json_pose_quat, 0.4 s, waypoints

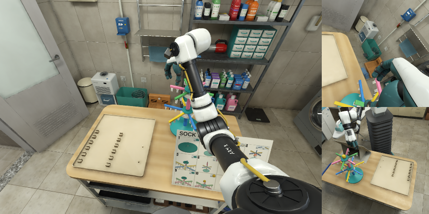R 542 -388 437, 0 0 -100, 100 0 0, 50, tips 15 14 124, 23 80 125, 7 79 125, -10 40 66, -21 39 59. Base. Head -30 42. Camera 65 -47 790, 64 -37 -67, -50 -87 0
{"arm": {"position": [0.542, -0.388, 0.437], "rotation": [0.001, -0.708, -0.706, 0.002], "gripper": 0.050, "thumb": [0.015, 0.014, 0.124], "index": [0.023, 0.080, 0.125], "middle": [0.007, 0.079, 0.125], "ring": [-0.010, 0.040, 0.066], "little": [-0.021, 0.039, 0.059]}, "base": [0.000, 0.000, 0.000], "head": [-0.524, 0.731]}

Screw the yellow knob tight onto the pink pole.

{"done": true}
